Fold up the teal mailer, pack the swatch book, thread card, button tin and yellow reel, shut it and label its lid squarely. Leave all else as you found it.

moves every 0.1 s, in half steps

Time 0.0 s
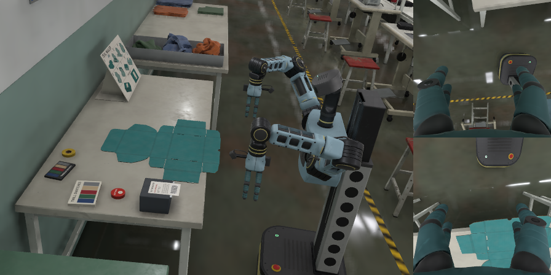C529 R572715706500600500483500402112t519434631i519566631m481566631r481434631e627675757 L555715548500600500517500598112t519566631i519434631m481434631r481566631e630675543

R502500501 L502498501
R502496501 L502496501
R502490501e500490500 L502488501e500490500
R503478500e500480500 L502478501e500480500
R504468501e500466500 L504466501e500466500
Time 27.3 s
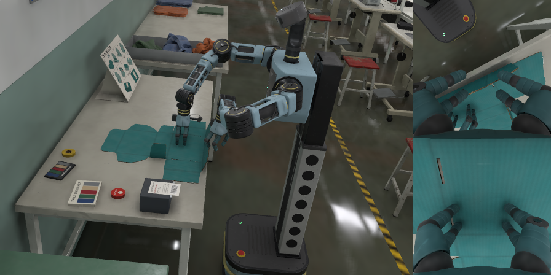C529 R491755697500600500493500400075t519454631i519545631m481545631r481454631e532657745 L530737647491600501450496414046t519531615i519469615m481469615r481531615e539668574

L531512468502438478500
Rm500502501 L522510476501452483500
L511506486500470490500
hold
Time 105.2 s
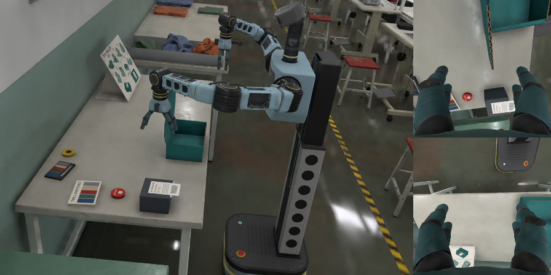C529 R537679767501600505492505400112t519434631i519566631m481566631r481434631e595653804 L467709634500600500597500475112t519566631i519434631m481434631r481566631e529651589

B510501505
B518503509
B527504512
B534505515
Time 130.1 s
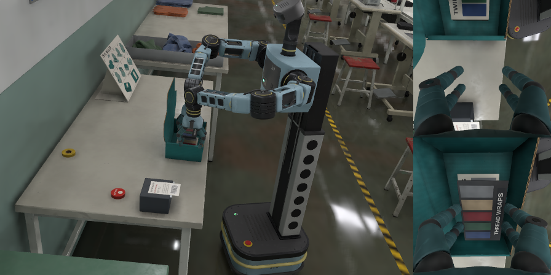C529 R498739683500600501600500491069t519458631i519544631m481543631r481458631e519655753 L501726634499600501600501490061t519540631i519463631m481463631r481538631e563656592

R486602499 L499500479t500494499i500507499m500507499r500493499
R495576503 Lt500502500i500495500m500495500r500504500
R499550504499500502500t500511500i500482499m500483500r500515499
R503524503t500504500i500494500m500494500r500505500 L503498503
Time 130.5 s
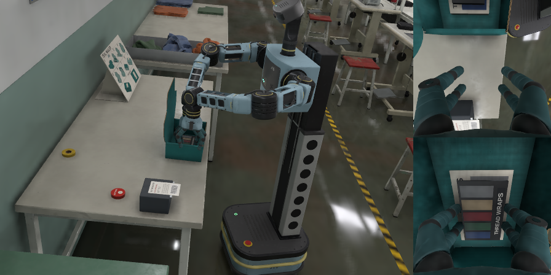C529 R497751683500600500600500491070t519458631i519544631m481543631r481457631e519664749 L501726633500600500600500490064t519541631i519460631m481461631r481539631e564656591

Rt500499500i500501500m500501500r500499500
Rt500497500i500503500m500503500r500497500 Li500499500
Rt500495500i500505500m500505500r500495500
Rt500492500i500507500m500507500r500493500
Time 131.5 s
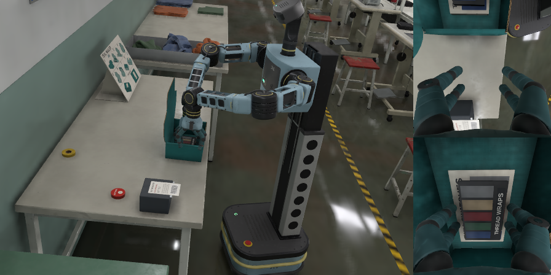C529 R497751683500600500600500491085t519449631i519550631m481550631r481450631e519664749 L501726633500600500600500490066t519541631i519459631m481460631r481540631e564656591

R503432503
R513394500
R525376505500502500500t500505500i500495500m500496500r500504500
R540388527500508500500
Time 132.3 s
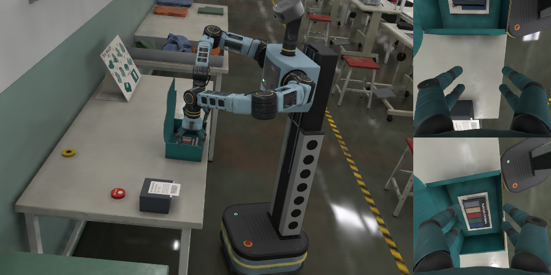C529 R506725697499600499597501475071t519457631i519544631m481545631r481455631e520648770 L501726633500600500600500490066t519541631i519459631m481460631r481540631e564656591

R544500652501546498500t500507500i500490500m500489500r500511500e547484636
R541500649501546498500t500503500i500497500m500497500r500503500
R533502646503546497500t500499500i500501500m500500499r500500499
R510506640503546497500m500503500r500497500
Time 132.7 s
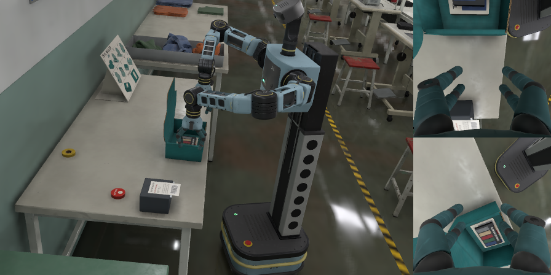C529 R513725726499600499585501447065t519459631i519540631m481541631r481460631e530646794 L501726633500600500600500490066t519541631i519459631m481460631r481540631e564656591

R482510633503544497500
R449514623501542498500m500501500
R421518616501540498500r500499500
R402520611503540500500e525514526
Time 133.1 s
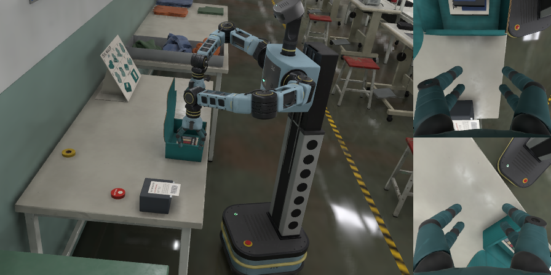C529 R503728747500600499569499427068t519458631i519542631m481542631r481458631e542651809 L501726633500600500600500490066t519541631i519459631m481460631r481540631e564656591

R393522609503540500500e508508509
R389522608503540500500e494502495
R390522606502538501500
R393520603503536503500
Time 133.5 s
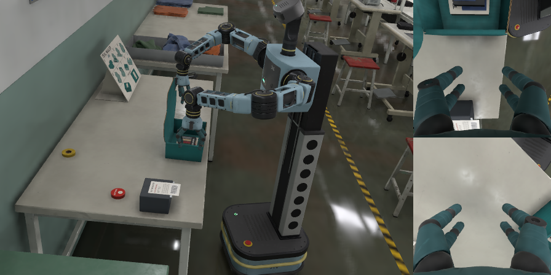C529 R484732766501600499550499413068t519458631i519542631m481542631r481458631e542652810 L501726633500600500600500490066t519541631i519459631m481460631r481540631e564656591

R402516595503534503500
R419514581503530503500
R438510560502522504500
R464506535500514503500
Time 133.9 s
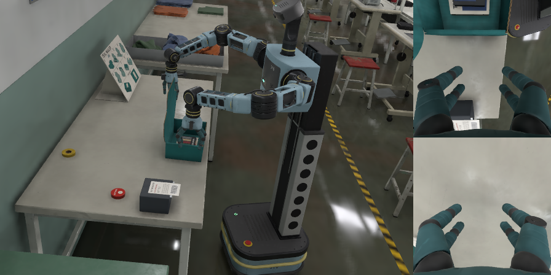C529 R470734779501600500535500406068t519458631i519542631m481542631r481458631e538654806 L501726633500600500600500490066t519541631i519459631m481460631r481540631e564656591

hold
R498500506502502501500
hold
hold
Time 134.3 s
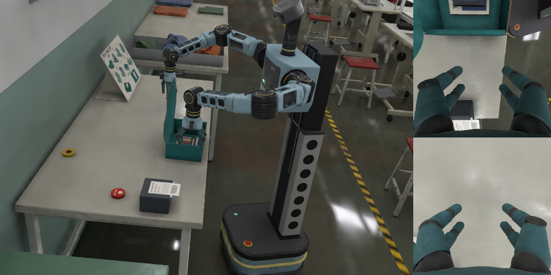C529 R469734780500600500534500406068t519458631i519542631m481542631r481458631e537655805 L501726633500600500600500490066t519541631i519459631m481460631r481540631e564656591

hold
B504500503
B510500508
B517501514
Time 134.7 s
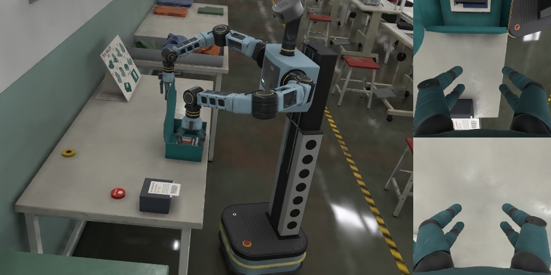C529 R466734777500600500535500406068t519458631i519542631m481542631r481458631e534655804 L500725631499600500600501492066t519541631i519459631m481460631r481540631e563656590

B524501519
B531502524
B537502529
B542503534
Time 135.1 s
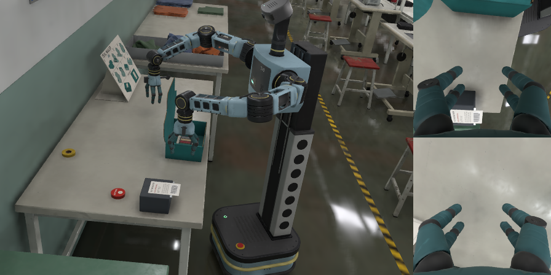C529 R446735762500600500542500409068t519458631i519542631m481542631r481458631e515655794 L492726618500600500600500500066t519541631i519459631m481460631r481540631e559656584

B547503538
B550503540
B553503542
B555504544
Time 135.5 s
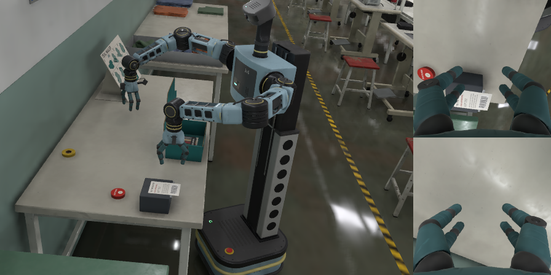C529 R419735735500600500553500415068t519458631i519542631m481542631r481458631e485655776 L482726598500600500599500512066t519541631i519459631m481460631r481540631e553656572

B557504546
B557504546
B556504545
B555504543
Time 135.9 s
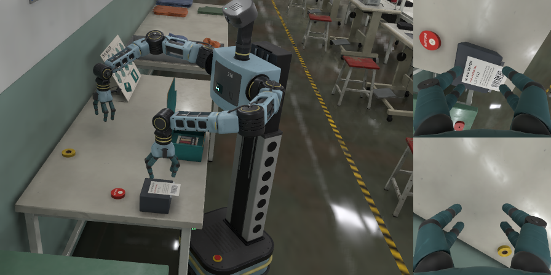C529 R396735705500600500563500422068t519458631i519542631m481542631r481458631e453655751 L475726576500600500597500524066t519541631i519459631m481460631r481540631e548656558

B552504541
B548504539
B544503536
B540502532
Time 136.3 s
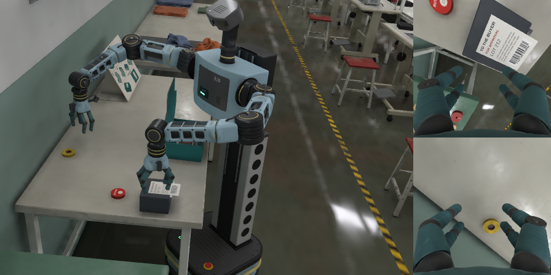C529 R376735669500600500572500431068t519458631i519542631m481542631r481458631e428654726 L470726552500600500593500536066t519541631i519459631m481460631r481540631e546656545

B534502527
B527502522
B521501517
B514500511
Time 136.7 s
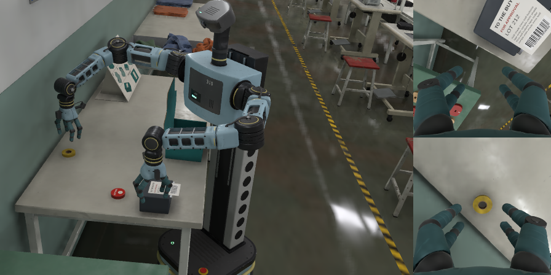C529 R368735653500600500576500435068t519458631i519542631m481542631r481458631e415654709 L469726541500600500591500541066t519541631i519459631m481460631r481540631e545656537

B507500505
hold
hold
hold
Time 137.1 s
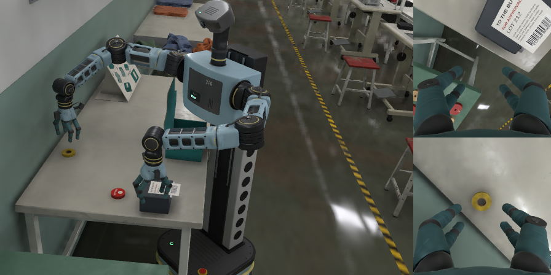C529 R367734651500600500577500436068t519458631i519542631m481542631r481458631e413654707 L469725540500600500591501542066t519541631i519459631m481460631r481540631e545656536

hold
L477506525500502500500
L455512556
L429518587500504500500
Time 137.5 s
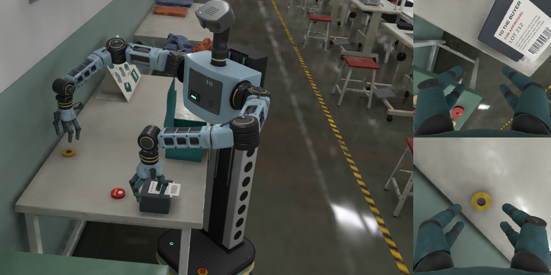C529 R367734650500600500577500436068t519458631i519542631m481542631r481458631e413655707 L464727545500600500591500541066t519541631i519459631m481460631r481540631e541657537

L414520605500506500500
L404522618500508500500
L401524621500508500500
L405524619502506501500
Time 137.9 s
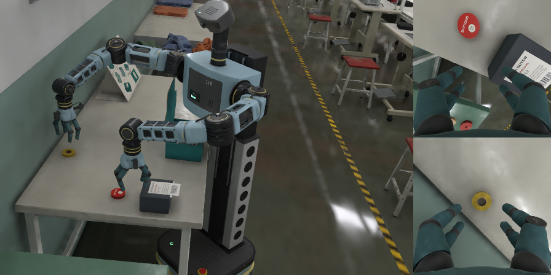C529 R367735651500600500577500436068t519458631i519542631m481542631r481458631e413654707 L447731565501600500593499537066t519541631i519459631m481459631r481540631e522660545

L411522613500506503500
L427518596500506503500
L443514573
L469508542
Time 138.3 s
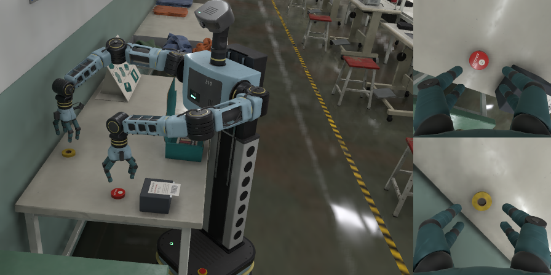C529 R367735651500600500577500436068t519458631i519542631m481542631r481458631e413654707 L434735581501600500594499535066t519541631i519459631m481459631r481540631e507664558

L488502518
hold
hold
hold
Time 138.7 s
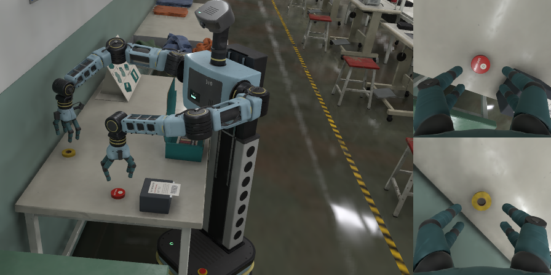C529 R367734651500600500577500436068t519458631i519542631m481542631r481458631e413654707 L433735582500600500594500535066t519541631i519459631m481459631r481540631e505664560

R500530500 L501530498
R498562499 L500564497
R498590496 L499592494
R498596496 L499596492
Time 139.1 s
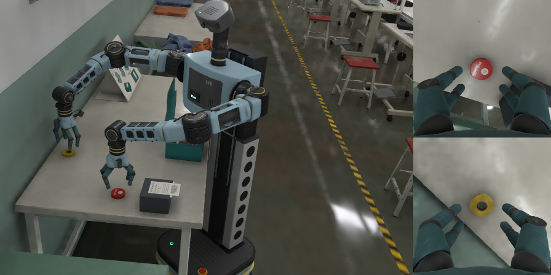C529 R366746650500600500577500436068t519458631i519542631m481542631r481458631e412658704 L433746582501600500594499535066t519541631i519459631m481459631r481540631e504669562

R500582497 L501580496
R501558498t500506500i500495500m500494500r500506500 L503556497t500494500i500506500m500506500r500494500
R503530500t500512500i500488500m500488500r500512500 L503530500t500488500i500512500m500512500r500488500
R503510500t500512500m500488500r500512500 Lt500488500i500512500m500512500r500488500
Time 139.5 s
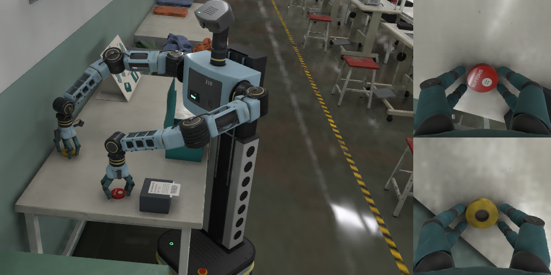C529 R366756650500600500577500436054t519465631i519536631m481535631r481464631e412663699 L432756581501600500594499534052t519533631i519466631m481466631r481534631e503675565

Rt500512500i500488500m500488500r500512500 Lt500488500i500512500m500512500r500488500
Ri500492500m500492500r500508500 Li500508500
Rt500504499i500492499m500494499r500506499 Lt500497500i500506499m500506499r500494499
Rt500509497i500483495m500487496r500512496 Lt500492498i500514496m500514496r500487496
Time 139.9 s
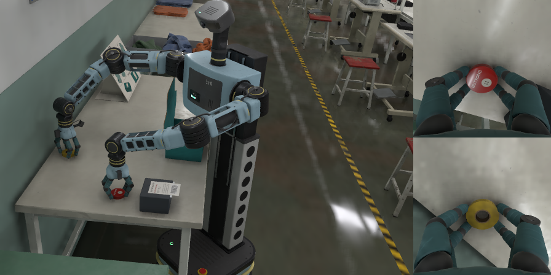C529 R366756650500600500577500436046t519470631i519532632m481529631r481472631e412664699 L432756581500600500594500534041t519528631i519471631m481471631r481528631e503675565

Rt500514496i500477493m500481494r500518494 Lt500487496i500522493m500522493r500479493
Rr500517495 Li500521494
Ri500479494m500484495 Li500520494r500481494
Rm500484496
R503498500 L503500500
hold
R503500500
hold
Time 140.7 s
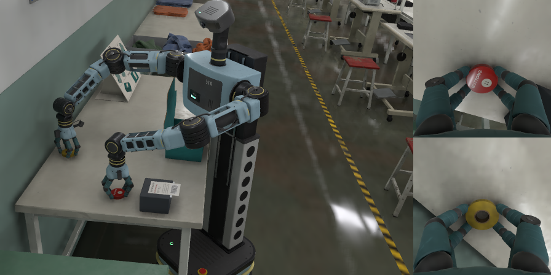C529 R366756650500600500577500436044t519470631i519530631m481527630r481474630e412664699 L432756581500600500594500535038t519527630i519472631m481473631r481527631e503675565

hold
R503494500 L503494500
R503472500 L503466500
R503444500 L506432499
R504418501 L514400499
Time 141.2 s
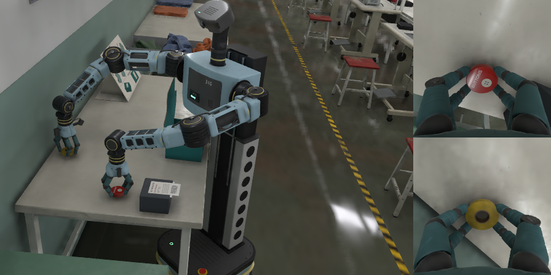C529 R366752650500600500577500436044t519470631i519530631m481527630r481474630e412662701 L432751581500600500594500535038t519527630i519472631m481473631r481527631e504673564

R504404501 L533388498e523432456
R504410501 L565400493
R503428500 L600422491
R503456500 L628444488
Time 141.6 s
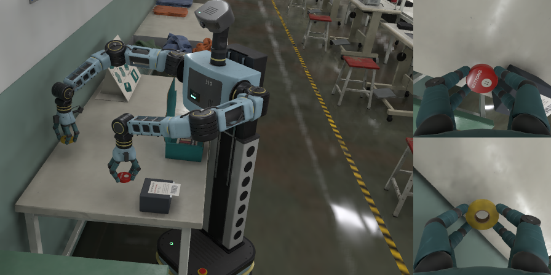C529 R366737650500600500577500436044t519470631i519530631m481527630r481474630e413656705 L441734580499600500594501534038t519527630i519472631m481473631r481527631e511661553

R503478500 L645458487
L654464486
L655466487
L651468489
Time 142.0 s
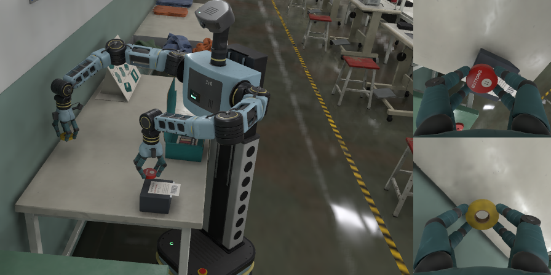C529 R366735650500600500577500436044t519470631i519530631m481527630r481474630e413655706 L466727578499600500594501534038t519527630i519472631m481473631r481527631e532655540

L641470489500498497500
L618476491
L590482494
L555490496
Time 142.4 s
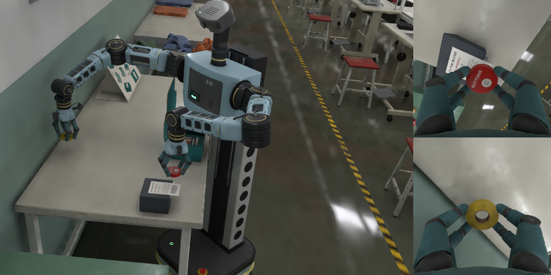C529 R366735650500600500577500436044t519470631i519530631m481527630r481474630e413656706 L488722576498600499594502535038t519527630i519472631m481473631r481527631e551653535

hold
hold
L504500501501500498500
hold
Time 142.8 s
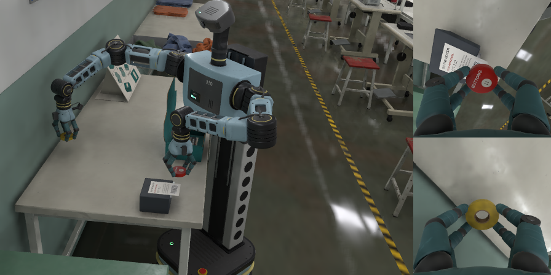C529 R366735650500600500577500436044t519470631i519530631m481527630r481474630e413656706 L491722576500600500594500535038t519527630i519472631m481473631r481527631e554653535

hold
L502498501
hold
B498501497
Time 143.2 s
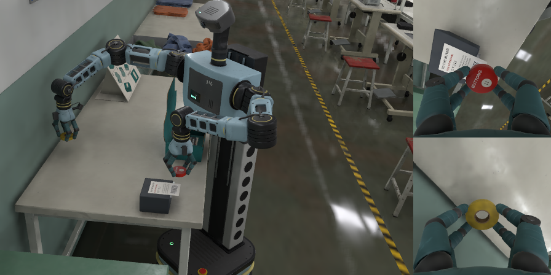C529 R366735650500600500577500436044t519470631i519530631m481527630r481474630e413656706 L491722576500600500594500535038t519527630i519472631m481473631r481527631e554653535

B492502490
B483504479
B474507467
Ri501479494m501484496r501515496 B466510456
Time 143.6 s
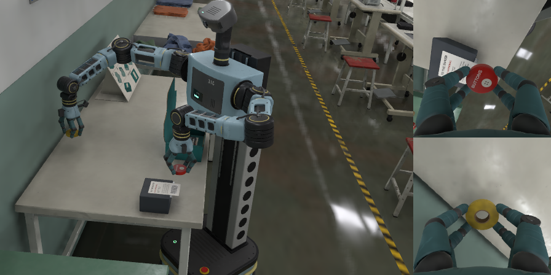C529 R371735662500600500573500432044t519470631i519530631m481527630r481474630e422655716 L491722581500600500595500530038t519527630i519472631m481473631r481527631e553653537

B459512446
B453514438
B448515432
B444517427
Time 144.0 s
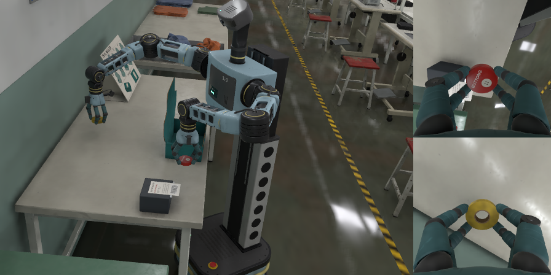C529 R393735699500600500560500420044t519470631i519530631m481527630r481473630e453655743 L497722598500600500599500512038t519527630i519472631m481473631r481527631e549653543

B441518423
B439519420
B439519420
L503500497 B441519422
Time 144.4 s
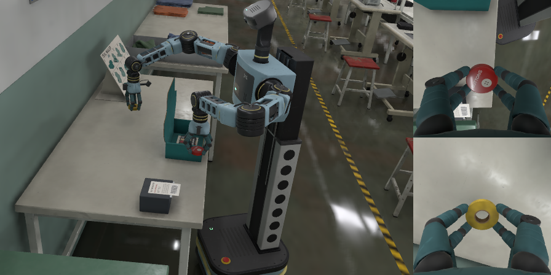C529 R427735736500600500542500409044t519470631i519530631m481527630r481473630e499655769 L508722616500600500600500492038t519527630i519472631m481473631r481527631e547653552

B444518426
B447517431
B452514438
B458512446
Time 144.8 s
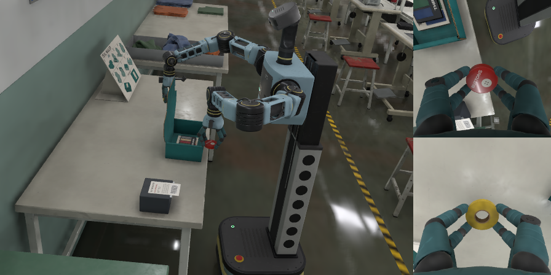C529 R473735768500600500519500402044t519470631i519530631m481527630r481473630e545656782 L524722633500600500595500468038t519527630i519472631m481473631r481527631e547654561

B466510455
B473508465
B482505476
B491502488
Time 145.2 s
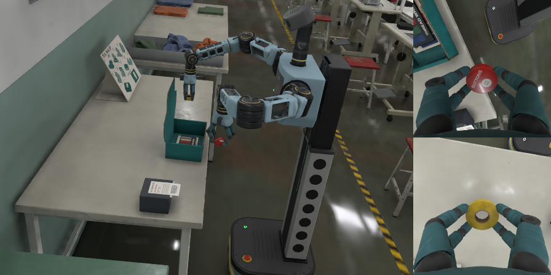C529 R497735779500600500508500400044t519470631i519530631m481527630r481473630e570656785 L532722639500600500591500458038t519527630i519472631m481473631r481527631e547654565

Li501520494m501520494r501481494
Li501520494m501520494r501481494
Li501520494m501520494r501481494
Li501520494m501520494r501481494
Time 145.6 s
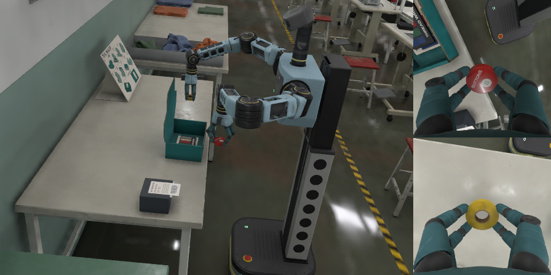C529 R498735780500600500508500400044t519470631i519530631m481527630r481473630e571656785 L532722639500600500591500458038t519527630i519472631m481473631r481527631e547654565

Li501520494m501520494r501481494
Li501520494m501520494r501481494
Ri501479494m501485496r501515496 Li501520494m501520494r501481494
Li501520494m501520494r501481494
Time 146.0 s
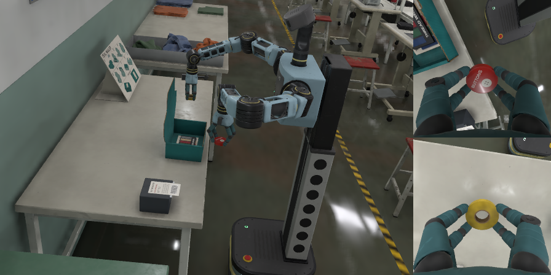C529 R498735780500600500508500400044t519470631i519530631m481527630r481473630e571656785 L533722639500600500591500458038t519527630i519472631m481473631r481527631e547653565

Li501520494m501520494r501481494
Li502520494m502520494r502481494
Li502520494m502520494r502481494
Ri501479494m501485496r501515496 Li502520494m502520494r502481494
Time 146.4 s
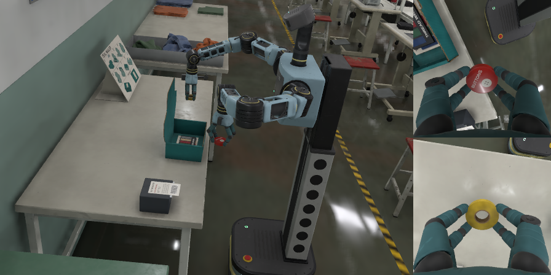C529 R498735780500600500508500400044t519470631i519530631m481527630r481473630e571656785 L533722639500600500591500458038t519527630i519472631m481473631r481527631e547653565

R504496493500496500500i501479494m501485496r501515496 L497500503i502520494m502520494r502481494
R512492469500480500500i501479494m501485496r501515496 L479502522i502520494m502520494r502481494
R524486439500462500500i501479494m501485496r501515496 L459506547t499489497i502520494m502520494r502481494
R530480406500440500500i501479494m501485496r501515496 L436510572i502520494m502520494r502481494
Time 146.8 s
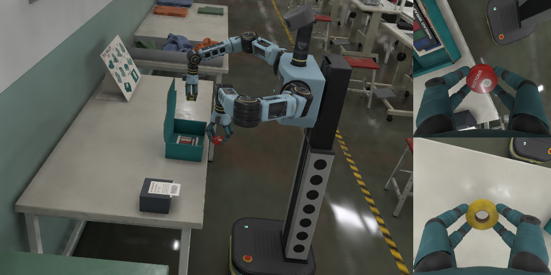C529 R500734776500600500518500402044t519470631i519530631m481527630r481473630e572655786 L529722643500600500591500458038t519527630i519472631m481473631r481527631e544654569

R532476382500426500500i501479494m501485496r501515496 L421514590i502520494m502520494r502481494
R532472366500416500500i501479494m501485496r501515496 L411516600i502520494m502520494r502481494
R533472362498414499500i501479494m501485496r501515497 L408516603i502520494m502520494r502481494
R533472364498416499500i501479494m501485496r501515497e469480478 L411516600i502520494m502520494r502481494
